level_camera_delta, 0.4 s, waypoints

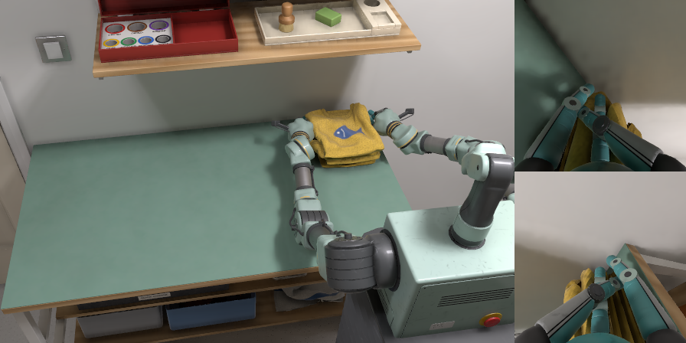R 407 1143 1472, -34 22 91, -11 96 -27, 29, tips 0 33 130, 13 13 155, -14 8 156. L 162 1142 1421, 9 23 97, -14 -96 24, 27, tips 0 -34 130, 13 -12 155, -10 -6 154. Base. Camera 1993, 1 70 71, 100 -1 0

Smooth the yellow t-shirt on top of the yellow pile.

R496499499500500500499t500500500i500500500m496501500 L505502500500500500506i500500500m487495503 B500500500
